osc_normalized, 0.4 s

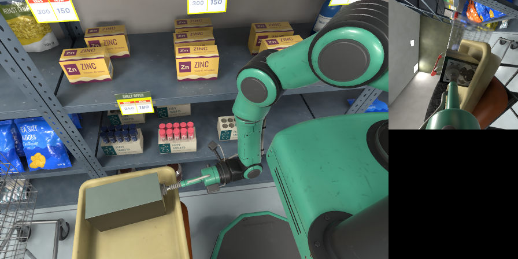R 190 428 838, -15 99 -7, 34 -2 -94, 0. Camera -94 363 1480, 61 -7 -79, -12 -99 0

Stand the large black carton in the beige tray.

[0.003, -0.001, -0.059, 0.000, 0.000, 0.000, 1.00]
